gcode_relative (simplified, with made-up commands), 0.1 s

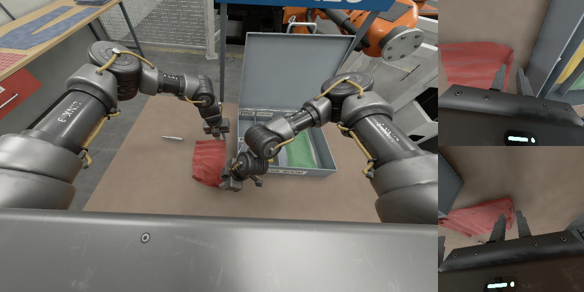R 322 -7 891, 3 40 -92, -100 7 0, 23. L 535 3 891, -1 -25 -97, -6 -97 25, 23. Base. Head 2 58. Camera 119 2 1492, 53 2 -85, 4 -100 0

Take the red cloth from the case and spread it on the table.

T1 G91 G1 X2.9 Y-3.3 Z5.9 A-1.5 B-0.1 C2.8 S23.0
T2 G91 G1 X1.6 Y8.9 Z2.5 A1.1 B0.0 C3.1 S23.0
